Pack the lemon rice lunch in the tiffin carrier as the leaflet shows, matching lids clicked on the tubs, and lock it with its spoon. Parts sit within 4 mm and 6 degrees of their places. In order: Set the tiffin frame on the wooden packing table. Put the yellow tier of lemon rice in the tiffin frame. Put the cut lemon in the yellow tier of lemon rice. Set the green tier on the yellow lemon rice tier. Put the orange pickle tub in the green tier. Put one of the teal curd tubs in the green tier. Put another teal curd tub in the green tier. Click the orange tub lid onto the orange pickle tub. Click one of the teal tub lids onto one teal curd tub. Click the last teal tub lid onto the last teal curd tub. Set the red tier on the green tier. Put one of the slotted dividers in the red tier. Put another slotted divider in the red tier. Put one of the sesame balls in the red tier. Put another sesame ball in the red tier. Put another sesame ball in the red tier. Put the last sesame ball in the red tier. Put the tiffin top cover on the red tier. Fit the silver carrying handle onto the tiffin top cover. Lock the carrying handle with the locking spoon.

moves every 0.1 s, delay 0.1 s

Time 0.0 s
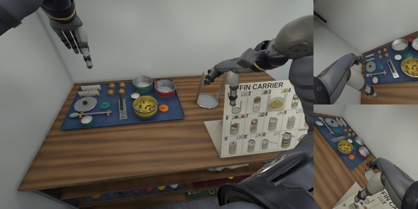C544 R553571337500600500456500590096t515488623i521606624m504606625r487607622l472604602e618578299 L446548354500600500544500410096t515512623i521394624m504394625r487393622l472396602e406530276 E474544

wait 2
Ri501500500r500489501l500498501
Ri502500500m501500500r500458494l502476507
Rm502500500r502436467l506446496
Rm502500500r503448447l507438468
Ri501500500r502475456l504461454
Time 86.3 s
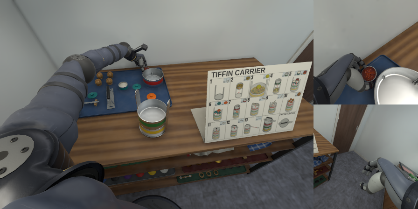C549 R640556197519594530585470543026t515526624i524567625m506567625r490540566l479539559e591590144 L483628440534594497489500401032t515487624i515425625m506456568r490460561l479460555e439564343 E530549

L500489500
L500478500m500500497r500499497l500499498
L500466500
L501461499e491478500
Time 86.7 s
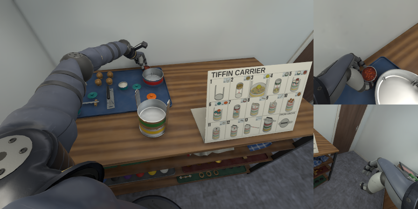C549 R640556197519594530585470543026t515526624i524567625m506567625r490540566l479539559e591590143 L483621440534594497489500401032t515487624i515425625m506456565r490459558l478459553e436560343 E530549

L501464498m500499499r500499499l500499499e492478499
L505471493499504500500e491484498
L511476486499509500500e490487496
L515480479500513500500r499499499
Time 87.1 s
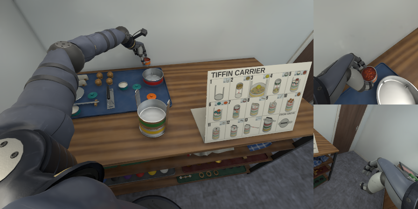C549 R640556197519594530585470543026t515526624i524567625m506567625r490540566l479539559e590590144 L485607438534594495485500401032t515488624i515425625m506456563r490458557l478458551e433552343 E530549

L518482473500516499500
L517486470500517500500
L517487471500518500500
L516489471500518500500
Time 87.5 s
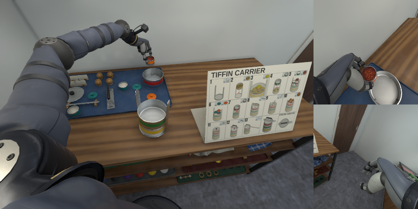C549 R640556197519594530585470543026t515526624i524567625m506567625r490540566l479539559e590590144 L491601427532594489466500406032t515488624i515425625m506455563r490458556l478458551e428550341 E530549

L514490470499517500500
L513491470499517499500e491497495
L511491470500517499500
L510492470500517500500
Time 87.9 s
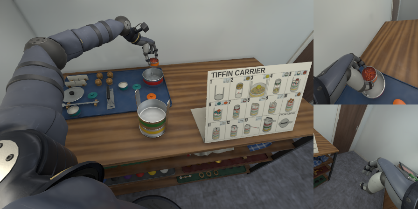C549 R640556197519594530585470543026t515526624i524567625m506567625r490540566l479539559e591590144 L497596414528594481443500418032t515488624i515425625m506455563r490458556l478458551e423549339 E530549

L510492470499517500500
L509494470499517500500
L508494470500517500500
L507494469500517500500
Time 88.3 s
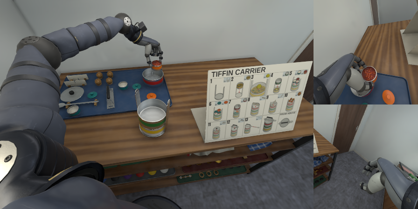C549 R640555197519594530585470543026t515526624i524567625m506567625r490540566l479539559e591589144 L501593401522594474424500435032t515488624i515425625m506455563r490458556l478458551e421549338 E530549

L506494469499517500500
L504495476499514500500
hold
L500499498
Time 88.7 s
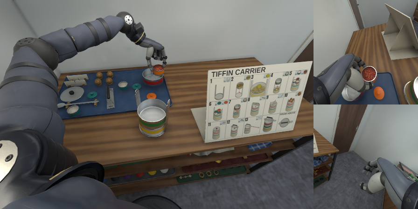C549 R640555197519594530585470543026t515526624i524567625m506567625r490540566l479539559e591589144 L504591389515594470411500455032t515488624i515425625m506455563r490458556l478458551e419549337 E530549

hold
hold
L501498487500507500500e498498499
L503496474500514500500e498497499
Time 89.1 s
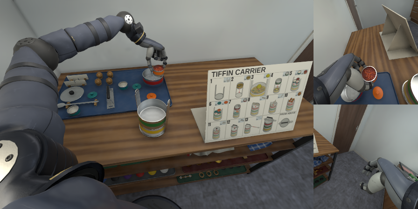C549 R640556197519594530585470543026t515526624i524567625m506567625r490540566l479539559e591589144 L504590388515594469410500457032t515488624i515425625m506455563r490458556l478458551e419549337 E530549

L503495468500517500500e495498497
L502496468500518500500e498500499
L501496468500518500500e497498498
L499497469500517500500
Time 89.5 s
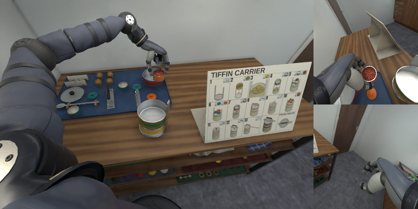C549 R640556197519594530585470543026t515526624i524567625m506567625r490540566l479539559e591590144 L504589374507594467402500481032t515488624i515425625m506455563r490458556l478458551e417549336 E530549

L498496468500517500500
L497497468499517500500
L497498468499517500500
L496498468500517500500
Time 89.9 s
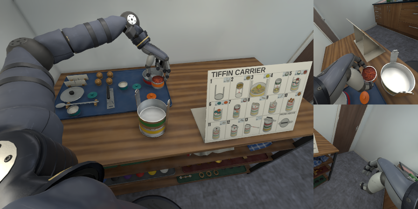C549 R640556197519594530585470543026t515526624i524567625m506567625r490540566l479539559e591590144 L503588360498594466400500506032t515488624i515425625m506455563r490458556l478458551e416549336 E530549

L494498467500517500500
L493499467499517500500
L492500467499517500500
L490502468500517500500e497498498
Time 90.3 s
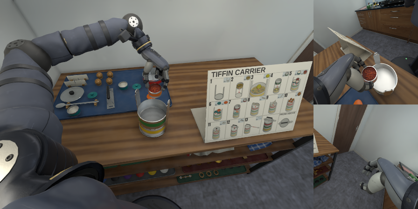C549 R640556197519594530585470543026t515526624i524567625m506567625r490540566l479539559e591590144 L501587348491594468404500528032t515487624i515426625m506455563r490458556l478458551e414550335 E530549

L489504469500516500500
L490506473499514500500
L492511480499510500500
L495516488500506500500
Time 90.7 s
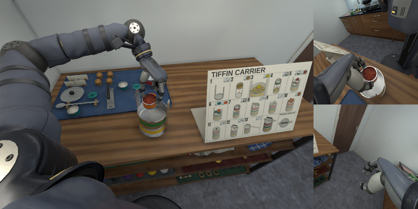C549 R640556197519594530585470543026t515526624i524567625m506567625r490540566l479539559e591590144 L496589335484594471414500550032t515487624i515426625m506455563r490458556l478458551e412550334 E530549

L497519495
L499518499
L500511500
L500504500
